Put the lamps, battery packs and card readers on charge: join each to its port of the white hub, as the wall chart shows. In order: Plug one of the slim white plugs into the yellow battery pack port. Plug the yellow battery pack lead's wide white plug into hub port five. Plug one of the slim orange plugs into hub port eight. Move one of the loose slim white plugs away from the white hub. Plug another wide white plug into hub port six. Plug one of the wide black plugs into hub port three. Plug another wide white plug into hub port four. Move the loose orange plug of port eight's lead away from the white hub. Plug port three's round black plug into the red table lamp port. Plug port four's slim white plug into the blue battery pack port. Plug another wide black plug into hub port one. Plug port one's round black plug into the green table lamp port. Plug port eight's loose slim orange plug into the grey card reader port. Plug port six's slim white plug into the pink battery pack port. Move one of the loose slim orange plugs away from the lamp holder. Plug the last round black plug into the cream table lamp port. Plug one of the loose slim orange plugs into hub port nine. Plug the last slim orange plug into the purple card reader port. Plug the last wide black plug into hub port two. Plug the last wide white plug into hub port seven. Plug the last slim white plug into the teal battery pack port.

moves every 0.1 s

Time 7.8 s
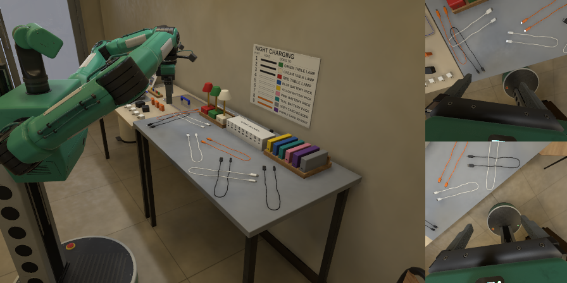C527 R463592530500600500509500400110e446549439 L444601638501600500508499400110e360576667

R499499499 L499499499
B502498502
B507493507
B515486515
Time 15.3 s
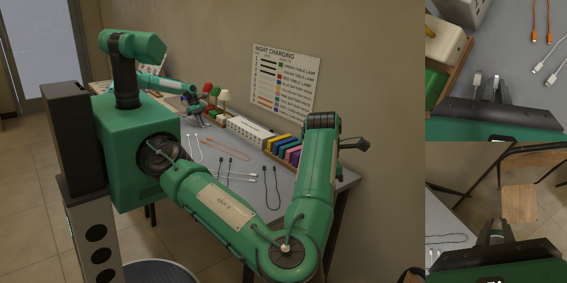C527 R584626424525597500497500400025e534602343 L492676654536586464428501430012e396600628

L497500500
hold
L498499499
L497493500e501495500
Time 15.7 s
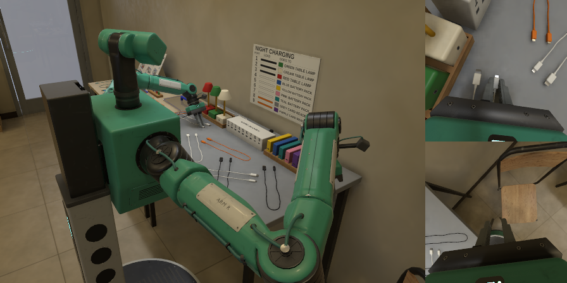C527 R583626424526597500497500400025e534602343 L492675654535586464428500430012e396600628

L495485500500501501500e498492499
L488477498500504500500e491493498
L479476495500507500500e483494496
L464482490500512500500
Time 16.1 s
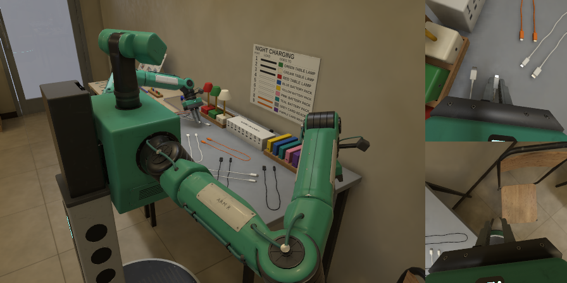C527 R583626424526597500498500400025e534602343 L485667654532587462424500435012e391597627

L454489485499516500500
L446495482499519500500
L443498480499520500500
L442499480500521500500
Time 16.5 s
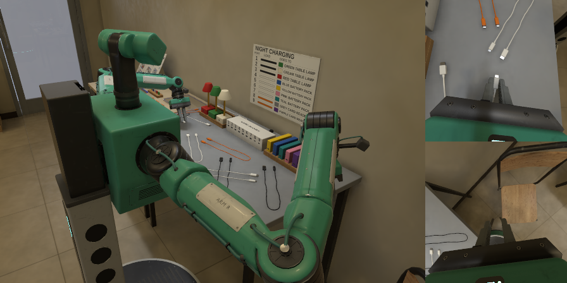C527 R583626424526597500497500400025e534602343 L463666647521587455409500458012e376599624

L442499480500521500500
L447501482500519500500
L454505484499517500500
L467511488499512501500
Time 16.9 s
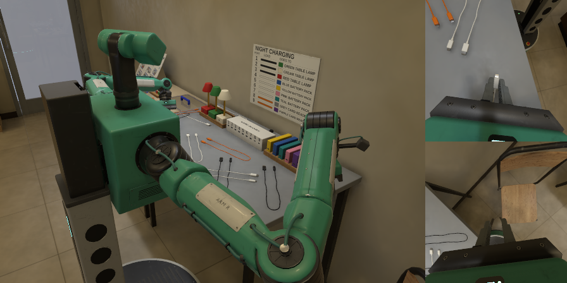C527 R583626424526597500497500400025e534602343 L442667641510586451402501482012e361603617

L480516493500507501500
L491517497500504500500
L496516498
L499511499500500500500
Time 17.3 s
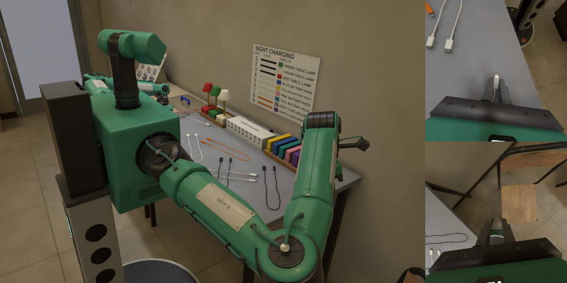C527 R583626424526597500497500400025e534602343 L439674640507586450401500487012e359604616

L499505499
L499501499
hold
hold
L500499500500500500510
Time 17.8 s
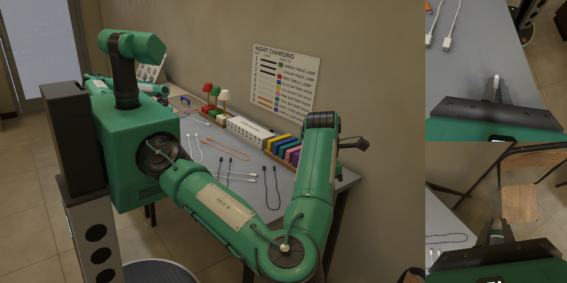C527 R583626424526597500498500400025e534602343 L439675640507586450401500487012e360604617

L500499500500500500507
hold
hold
L499497499
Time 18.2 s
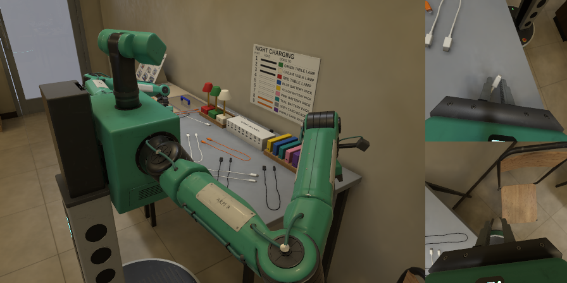C527 R583626424526597500497500400025e534602343 L439675640507586450401500487019e360604617

L499493500
L499485503
L499475506500499500500
L501468511500497500500
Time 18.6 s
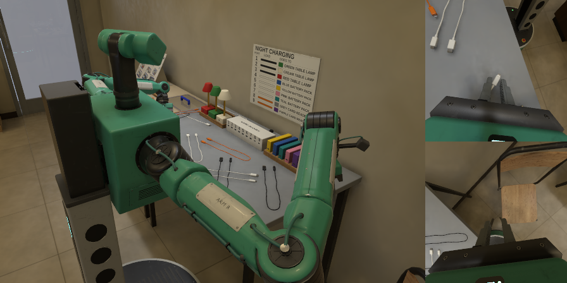C527 R583626424526597500497500400025e534602343 L439670641507586450401500486019e359604616

L504467517500493500500
L509472524500486500500
L516482531499478500500
L522491537499471499503e515493508
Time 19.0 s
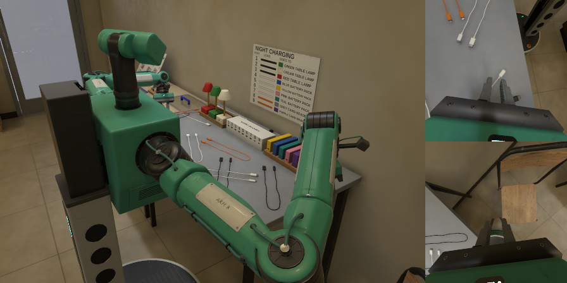C527 R583626424526597500497500400025e534602343 L443658651517586452405500468019e362603618

Re500498500 L526497542499466499500e517491509
L526500543499464499500
L527501545499462499500
L527501545500463499500
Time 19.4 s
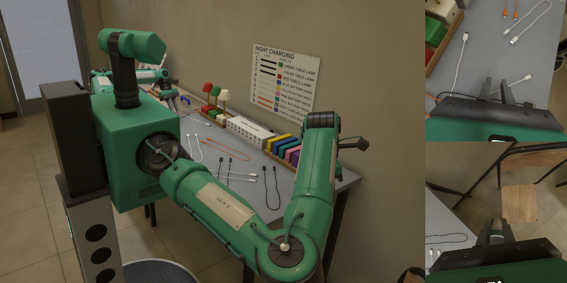C527 R583626424526597500497500400025e534601342 L454658669539585464433499426022e369600621

L527501546500462499500
Re501500501 L526501547500462499500e518494507
L525501547501462498500e518495507
L525501548501462498503e521495507
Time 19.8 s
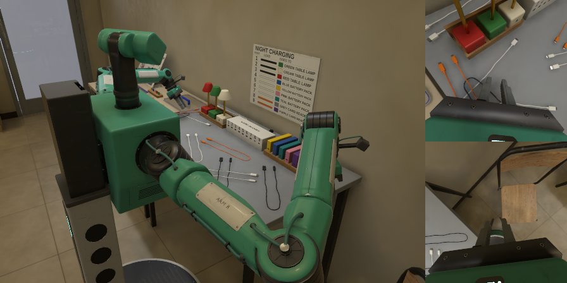C527 R583626424526597500497500400025e534602343 L466658688554583489480499402022e376598624

L523502546501463499500e524493507
L522503543501465499500
L519505538502469499500
L514507529502476499500
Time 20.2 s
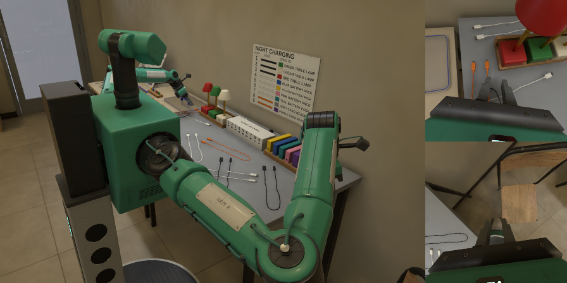C527 R583626424526597500497500400025e534602343 L476660706554582516529499404025e387596627

L508508519501484499500
L503507510501492500500
L501504503501497500500e504505501
L500501500501499500500e501506501
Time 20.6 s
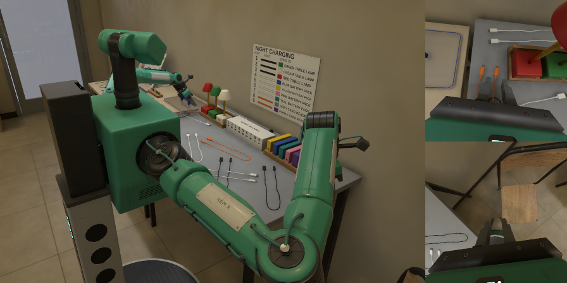C527 R583626424526597500498500400025e534602343 L478663711552582524543500410025e391597628

hold
hold
hold
L503503500
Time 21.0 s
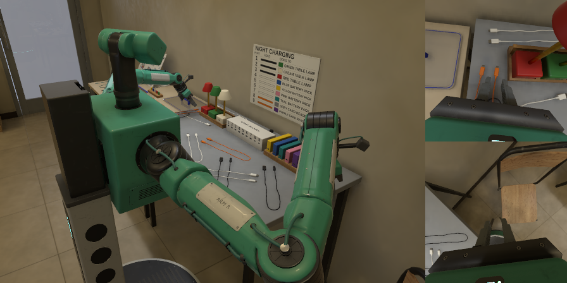C527 R583626424526597500497500400025e534602342 L478663712552582525543500410025e391598628

L506509502
L511516505500499500500
L514519506
L514519506
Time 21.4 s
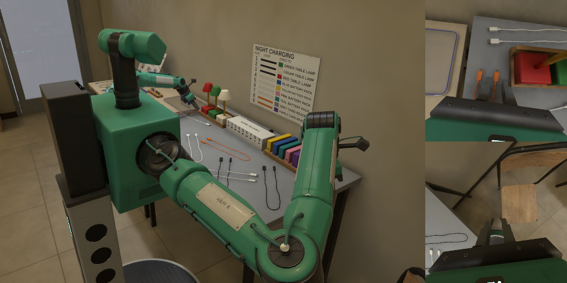C527 R583626424526597500497500400025e534602342 L483670714552582525544500410025e398601629

L512516506
L508512504
L503508501
L500504500
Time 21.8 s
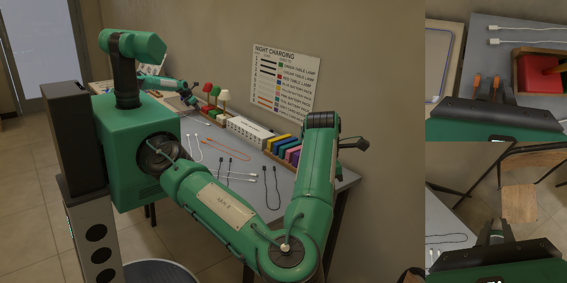C527 R583626424526597500498500400025e534602342 L486675715552582525544500410025e404604629

L499503499
hold
hold
L499501499500501500495
L499499498500502500475
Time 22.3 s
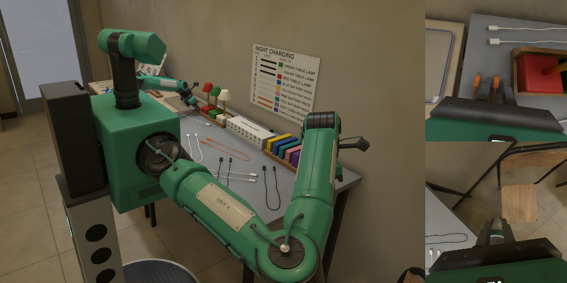C527 R583626424526597500497500400025e534602342 L486675715552581526544500410022e404605629

hold
hold
hold
L499498499
L496494497
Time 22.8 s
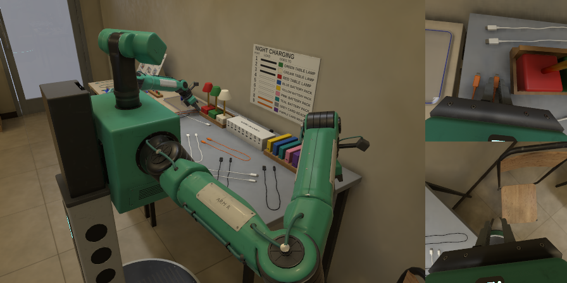C527 R583626424526597500497500400025e534602342 L486675715552582525543500410012e403605629

L491489494
L485482489e479486497
L481479483500502500500
L480478476499509500500
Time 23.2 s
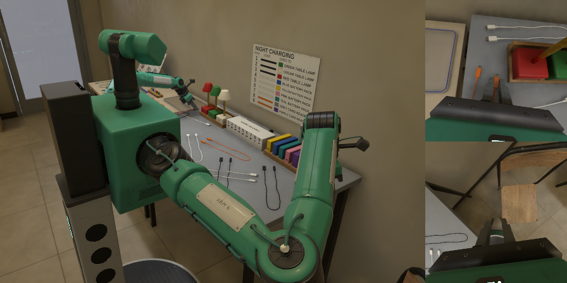C527 R583626424526597500497500400025e534602343 L480668710553582524541501409012e394600628

L481482471499516500500
L485487468500524500500
L489492466500531500500
L492495465499534500500
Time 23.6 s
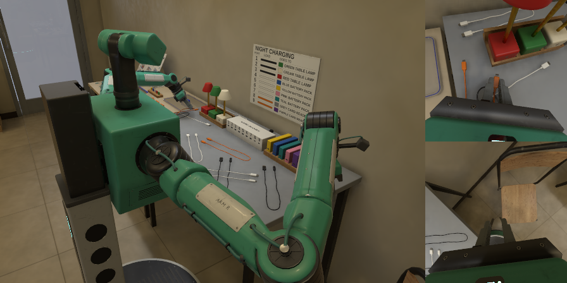C527 R583626424526597500497500400025e534602343 L474664697557582504506501400012e382600626

L492496463499536500500e499500499
L492497461499536500500
L492497459499536499500
L492501457499537499500
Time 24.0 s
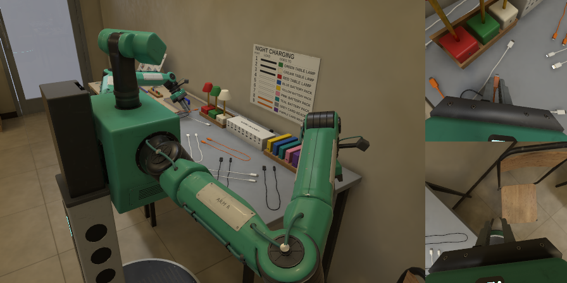C527 R583626424526597500497500400025e534602343 L470663681552582476457500410012e381601625

L493502457500537500500
L494502456500536500500
L493503457499535500500e508498502
L493505462499532500500e510498503
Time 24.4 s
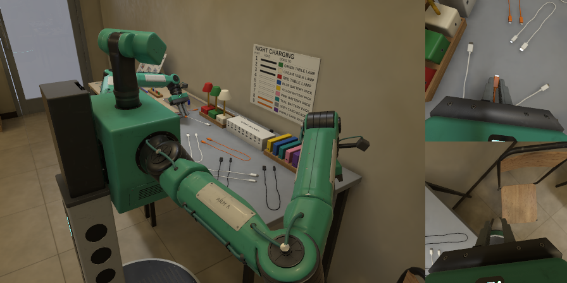C527 R583626424526597500497500400025e534602343 L466665664534582454419500442012e382601626

L495508468499527500500e510499503
L496514479499518500500
L497517488500510500500
L498518495
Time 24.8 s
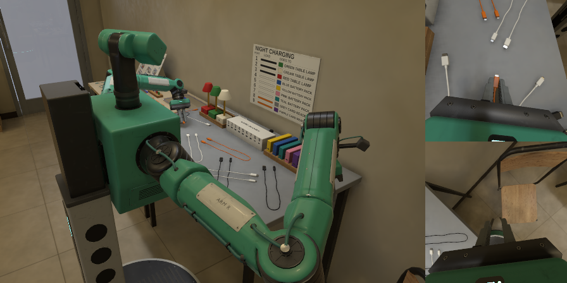C527 R583626424526597500498500400025e534602343 L465671657522582447408500462012e384602626

L499514498
L500509499
L500504499
hold
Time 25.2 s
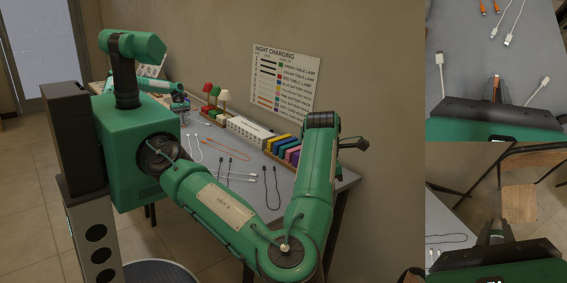C527 R583626424526597500497500400025e534602343 L465675656522582447408500462012e385603626

hold
hold
L499494502500498500500
L500489505500496500500
L502485513500489500500
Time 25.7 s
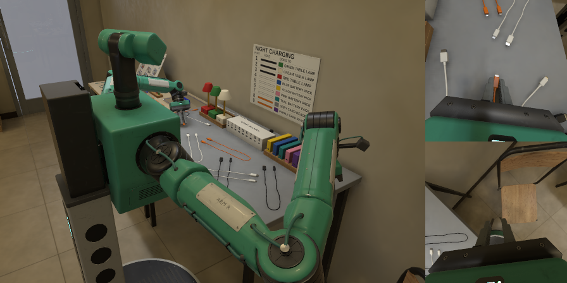C527 R583626424526597500497500400025e534602343 L465672658524582448409500458012e384603626

L504485520500482500500
L506486528500474500500
L507488534500468500500e495496497
L507489537501465500500
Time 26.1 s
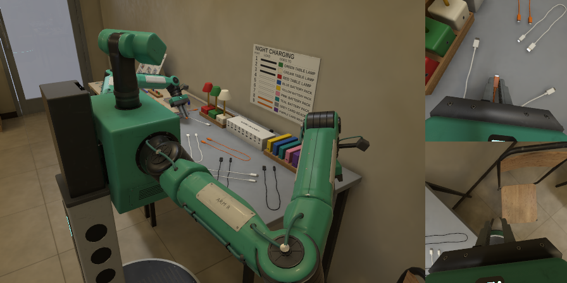C527 R583626424526597500497500400025e534602343 L468667671542582461433499426012e382602626

L507490538501464500500
L507493537501464500500
L507495537501464500500
L506499537501464500500
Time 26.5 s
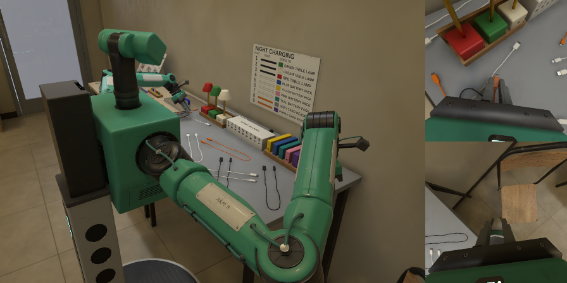C527 R583626424526597500497500400025e534602343 L472665687556582487478500402012e380602625

L506501536501464500500e503495500
L506504536501464500500
L506504535501465500500
L505506533501468500500
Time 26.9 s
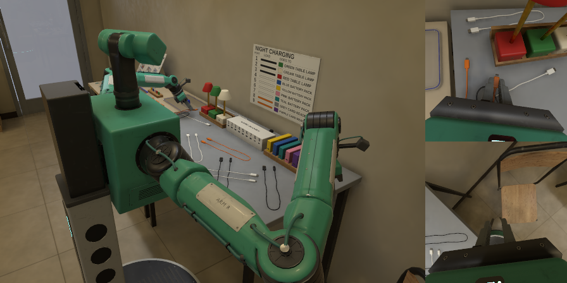C527 R583626424526597500497500400025e534602343 L475666702555582516529499404012e382600626

L505508529501472500500
L507511523501479500500
L508514517500486501500
L508514510
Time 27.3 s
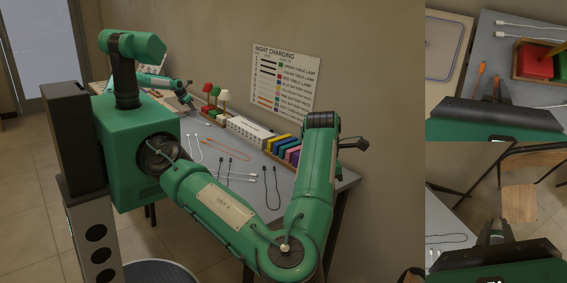C527 R583626424526597500497500400025e534602343 L478671711549582530553499415012e390600627

L507512506501498500500e518502504
L504507503
L502503500
hold
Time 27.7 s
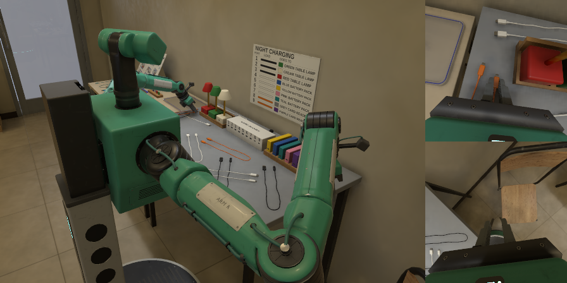C527 R583626424526597500498500400025e534602342 L480675712549582531554500416012e394600628

hold
hold
L500498499500500500510
L499498499500500500507
L499499499
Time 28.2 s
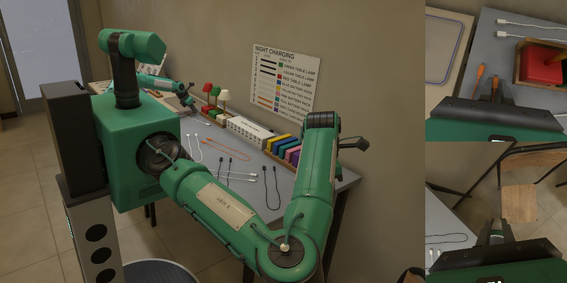C527 R583626424526597500497500400025e534602342 L480674712549582531554500416019e394600628

hold
L500498499
L499494499
L498489498
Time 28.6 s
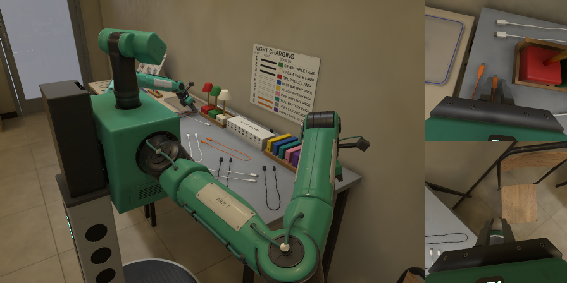C527 R583626424526597500497500400025e534602342 L480673712549582531554500416019e394600628

L495479496
L493470494500501500500
L490466488500506500500
L488468482499511501500
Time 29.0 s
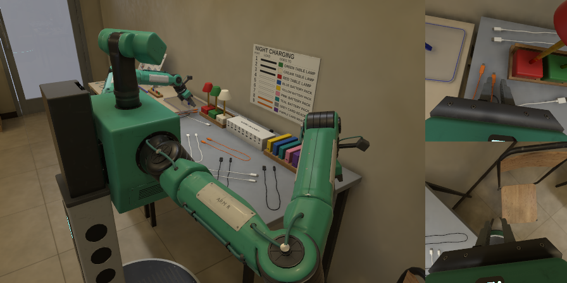C527 R583626424526597500498500400025e534602342 L476662709550582529549500413019e387597627

L486476475499519501500
L486485468499527501500
L484494462499533501500e481502493
L484497459499537500503
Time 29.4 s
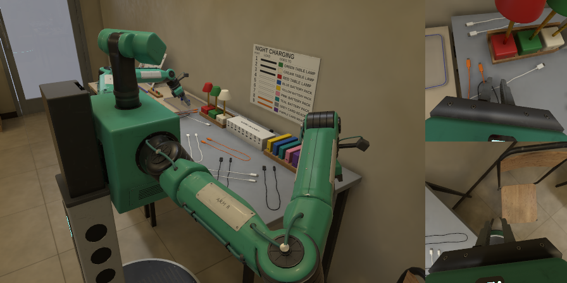C527 R583626424526597500497500400025e534602342 L470657696555583507512500401019e377598624

L483498459500538500500
L481499458500539501500
L481500458500538501500
L480500458499538501500
